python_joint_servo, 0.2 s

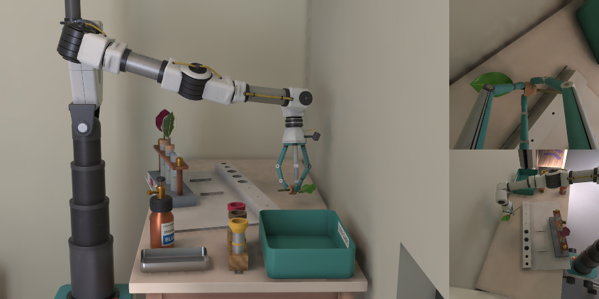R joints 71 11 -66 27 -131 84 -9, 727 -202 65, 2 -26 -97, -91 -41 9, 23, tips 0 -4 199, 20 11 199, -23 14 199. Torso joints 474. Base. Camera 442 -2296 705, 2 97 -24, 100 -2 0
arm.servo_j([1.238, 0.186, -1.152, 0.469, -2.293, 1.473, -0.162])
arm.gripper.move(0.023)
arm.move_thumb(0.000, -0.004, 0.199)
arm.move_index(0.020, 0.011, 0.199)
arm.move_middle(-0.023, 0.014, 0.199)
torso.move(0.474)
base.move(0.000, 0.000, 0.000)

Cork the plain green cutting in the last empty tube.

arm.servo_j([1.247, 0.247, -1.149, 0.578, -2.226, 1.592, -0.320])
arm.gripper.move(0.008)
arm.move_thumb(0.000, 0.001, 0.197)
arm.move_index(0.014, 0.008, 0.197)
arm.move_middle(-0.014, 0.009, 0.197)
